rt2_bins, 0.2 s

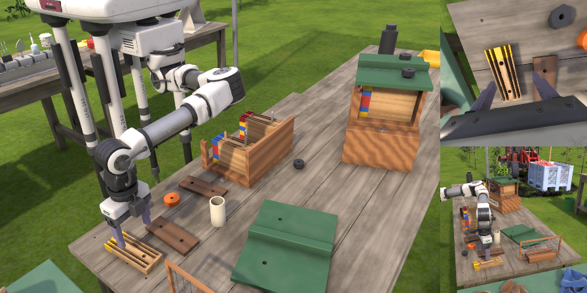R 560 -454 60, 0 0 -100, -9 100 0, 76. Base. Camera 1127 -766 672, -55 64 -53, 77 63 -5

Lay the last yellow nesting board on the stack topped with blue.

0 128 117 124 128 128 128 78 128 128 128
